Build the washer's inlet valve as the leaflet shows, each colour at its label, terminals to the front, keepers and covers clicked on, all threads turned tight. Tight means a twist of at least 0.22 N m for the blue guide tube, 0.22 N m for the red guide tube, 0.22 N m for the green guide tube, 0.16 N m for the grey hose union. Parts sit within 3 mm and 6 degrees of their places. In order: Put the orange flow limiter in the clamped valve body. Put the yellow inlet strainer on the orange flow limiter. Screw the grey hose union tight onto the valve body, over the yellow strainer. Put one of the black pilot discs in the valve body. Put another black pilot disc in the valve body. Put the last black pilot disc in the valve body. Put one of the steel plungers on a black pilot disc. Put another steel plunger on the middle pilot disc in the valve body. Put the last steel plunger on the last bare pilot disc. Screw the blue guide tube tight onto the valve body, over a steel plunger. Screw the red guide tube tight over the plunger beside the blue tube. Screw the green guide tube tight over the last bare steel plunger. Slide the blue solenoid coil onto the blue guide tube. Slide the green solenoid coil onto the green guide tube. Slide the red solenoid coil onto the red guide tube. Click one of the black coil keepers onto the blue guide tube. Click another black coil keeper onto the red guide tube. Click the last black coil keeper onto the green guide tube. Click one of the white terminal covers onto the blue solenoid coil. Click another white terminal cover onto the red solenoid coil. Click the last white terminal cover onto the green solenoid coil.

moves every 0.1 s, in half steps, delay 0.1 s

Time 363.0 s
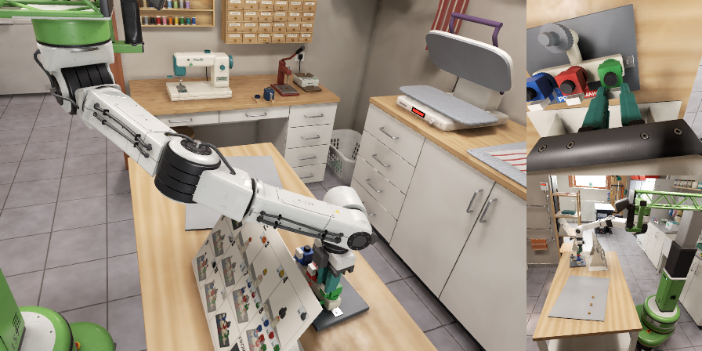C532 R552669400500600500545500411021e476584385

hold
R500504500
R500494500
R500492500
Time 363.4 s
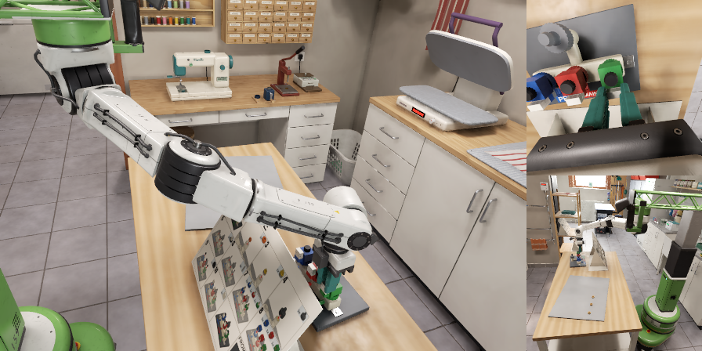C532 R552669400500600500545500411021e476584385

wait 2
R500496500
R500498500502500499511
hold
R500498500500500500500
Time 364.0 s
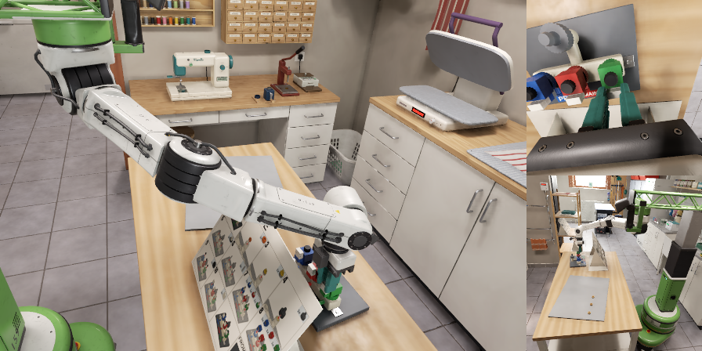C532 R552669400500600500545500411021e476584384

hold
hold
hold
hold
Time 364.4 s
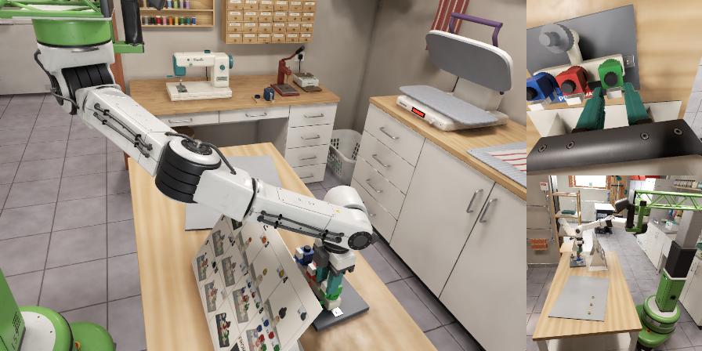C532 R553669400500600500545500411032e476584385

hold
R498490501
R498476501
R497452508
R492436518500500500540
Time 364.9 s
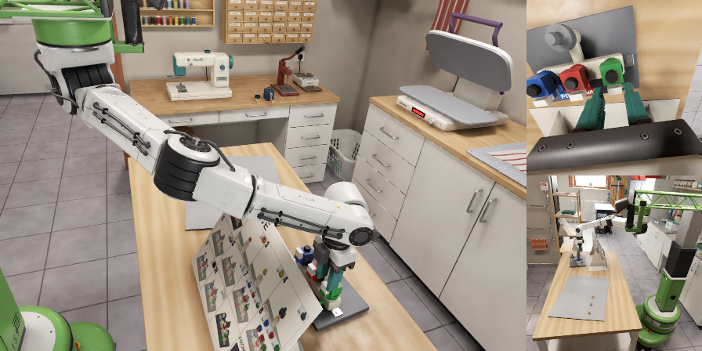C532 R552666401500600500545500411032e476582384

R482434537500500500540
R472440556500500500540
R467450563500500500540
R469460559501500502540
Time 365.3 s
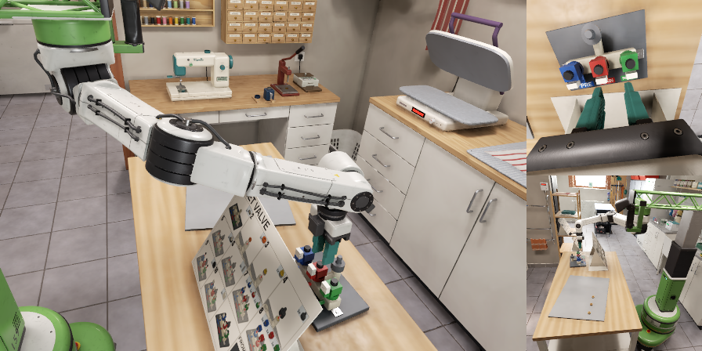C532 R548652410501600500545499411033e474573381

R478474542501500502540
R487482527500500500540
R493492514500500500538
hold
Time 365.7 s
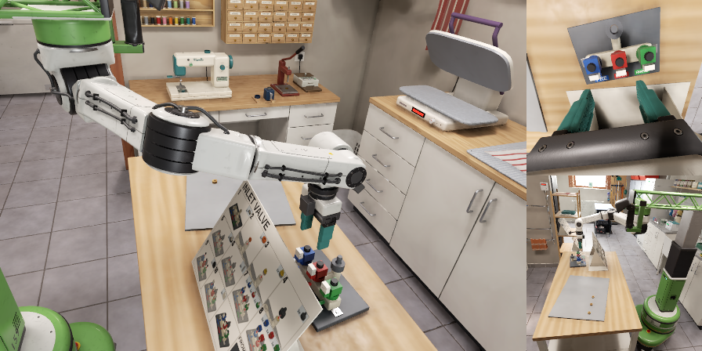C532 R544647418501600500545499411069e473567380

R500500500
hold
hold
hold
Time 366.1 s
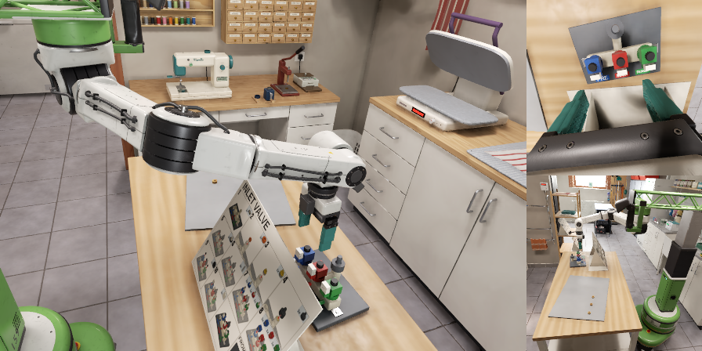C532 R544647418500600500545500411083e473567380

hold
hold
hold
hold
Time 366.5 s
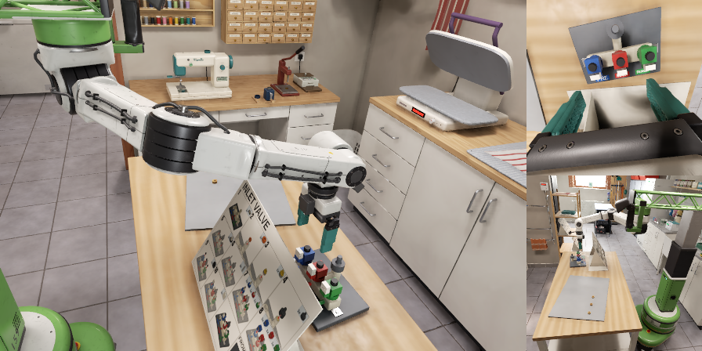C532 R544647418500600500545500411094e473567380

hold
hold
hold
hold
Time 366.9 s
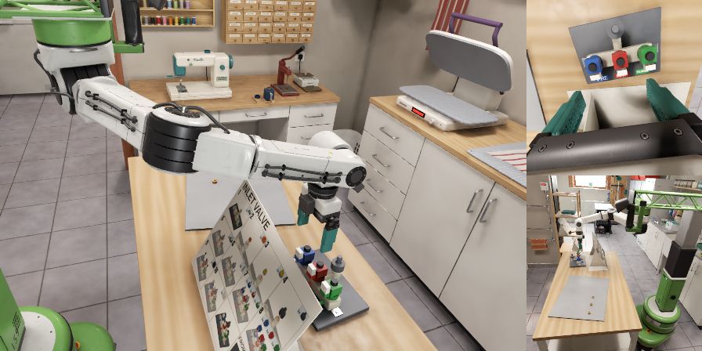C532 R544647418500600500545500411094e473567380

done
